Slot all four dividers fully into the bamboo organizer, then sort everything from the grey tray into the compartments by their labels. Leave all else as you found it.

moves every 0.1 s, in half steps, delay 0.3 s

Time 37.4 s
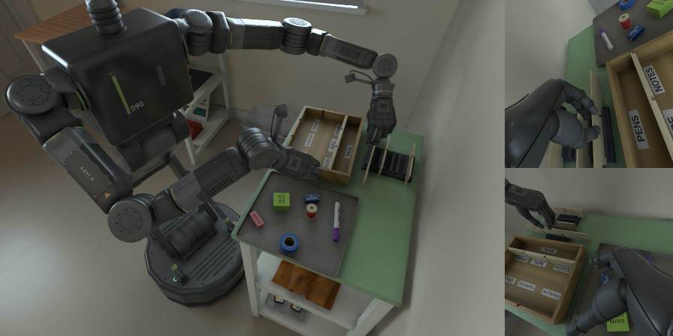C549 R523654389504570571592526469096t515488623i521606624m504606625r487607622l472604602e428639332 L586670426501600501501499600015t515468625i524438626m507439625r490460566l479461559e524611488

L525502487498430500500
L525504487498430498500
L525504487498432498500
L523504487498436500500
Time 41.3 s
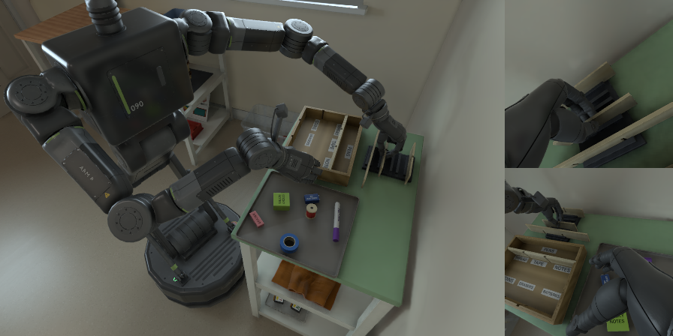C549 R523654389504570571592526469096t515488623i521606624m504606625r487607622l472604602e428639332 L600682421500600500409500541000t516460625i522445624m505445626r490460566l479461559e525612485

L498446500
L498454500
L498464500
L496480500
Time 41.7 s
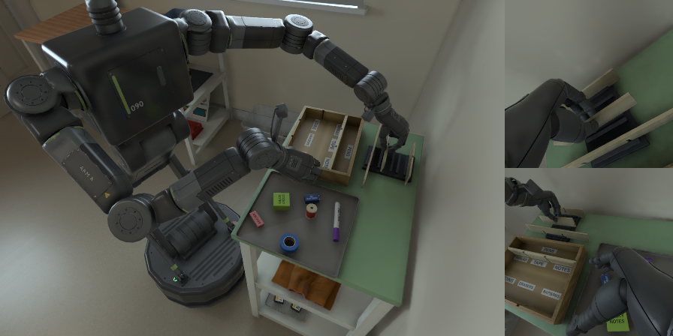C549 R523654389504570571592526469096t515488623i521606624m504606625r487607622l472604602e428639332 L600674421500600500409500541000t516460625i522445624m505445626r490460566l479461559e525609487

hold
hold
L498496500
hold
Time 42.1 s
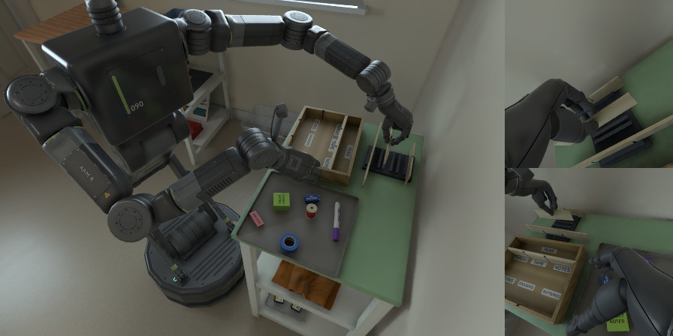C549 R523654389504570571592526469096t515488623i521606624m504606625r487607622l472604602e428639332 L600668421500600500409500541000t516460625i522445624m505445626r490460566l479461559e525606488

L492496502500496500500
L484496503500490500500
L472494507500478500500
L457492510502466500500
L441490515502454500500
L429488519502446500500
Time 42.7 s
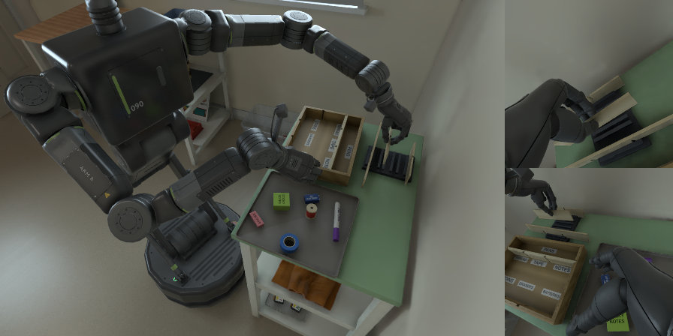C549 R523654389504570571592526469096t515488623i521606624m504606625r487607622l472604602e428639332 L599667421500600500407500538000t516460625i522445624m505445626r490460566l479461559e525606489

L423488520504440500500
L423490520504438502500e502496498
L423494518504438502500
L423494520502438502500
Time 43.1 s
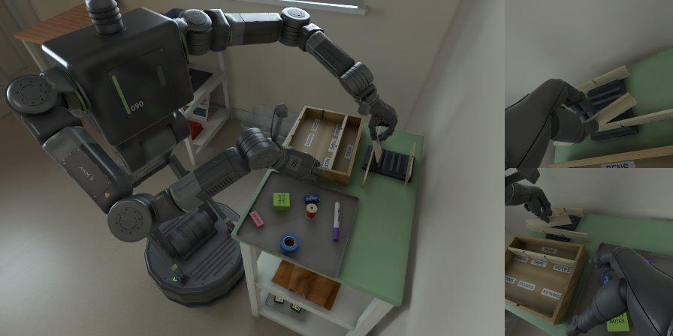C549 R523654389504570571592526469096t515488623i521606624m504606625r487607622l472604602e428639332 L588666424500600501400500508000t516460625i522445624m505445626r490460566l479461559e523606493

L421498520502438504500
L421500520504438504500
L421502520504438504500
L421504520502438504500
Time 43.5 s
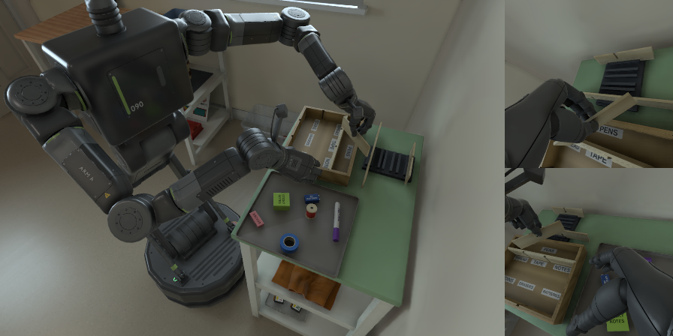C549 R523654388504570571592526469096t515488623i521606624m504606625r487607622l472604602e429639332 L572665428499600502407500464000t516460625i522445624m505445626r490460566l479461559e523606493

L425506521502440504500e503510486
L429508519502444506500e507492486
L441510515502454504500e509480488
L457510512502466504500e506484492
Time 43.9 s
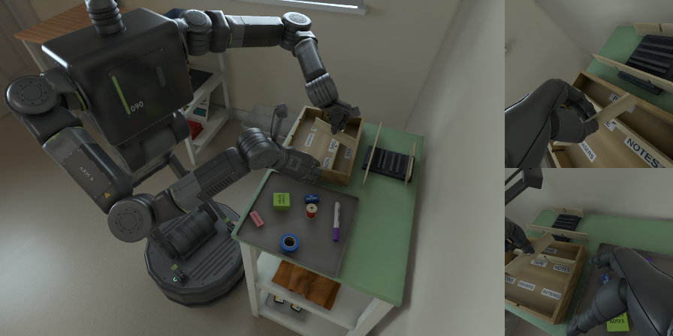C549 R523654388504570571592526469096t515488623i521606624m504606625r487607622l472604602e429639332 L557666433496600502431499428000t516460625i522445624m505445626r490460566l479461559e524609490

L472508507502480504500e502494496
L484508501500490502500e500500498
hold
L496502500
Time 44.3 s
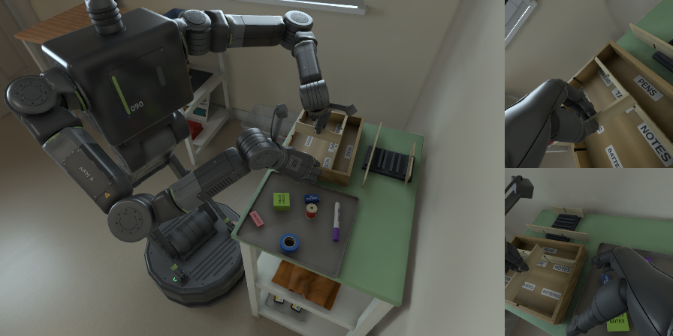C549 R523654389504570571592526469096t515488623i521606624m504606625r487607622l472604602e429639332 L545668436494600501458498409000t516460625i522445624m505445626r490460566l479461559e525606488

hold
hold
hold
L498498500
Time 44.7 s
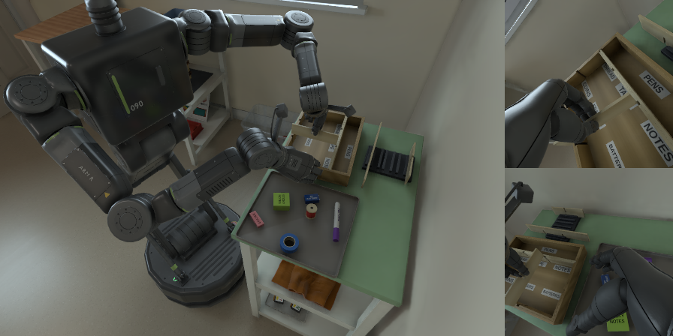C549 R523654389504570571592526469096t515488623i521606624m504606625r487607622l472604602e428638332 L543669436493600501463498407000t516460625i522445624m505445626r490460566l479461559e525607487

L500500498502500502500
L500504498
L500506498
L500504498
L500500498
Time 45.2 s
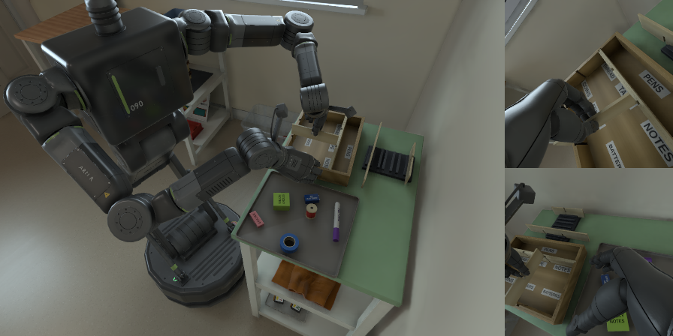C549 R523654389504570571592526469096t515488623i521606624m504606625r487607622l472604602e428638332 L544670436492600501462498407000t516460625i522445624m505445626r490460566l479461559e525607487

L498500500498502498500
L496502500498500494500
L496504502498500492500
L496504500498500492500
